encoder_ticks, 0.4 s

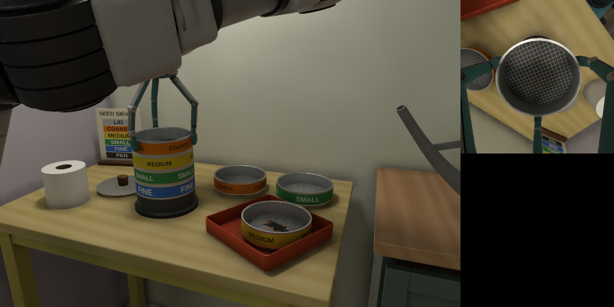R joints 116 38 -104 104 -76 85 146, 492 -83 165, 0 0 -100, -15 99 0, 134, tips 0 -72 199, 65 39 199, -62 38 199. Torso joints 255. Base. Camera -246 -472 385, 91 28 -30, 29 -96 -1
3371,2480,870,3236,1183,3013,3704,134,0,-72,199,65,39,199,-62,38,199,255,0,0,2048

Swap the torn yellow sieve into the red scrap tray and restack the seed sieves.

3397,2479,888,3226,1209,3045,3699,140,0,-76,199,68,41,199,-65,39,199,255,0,0,2048
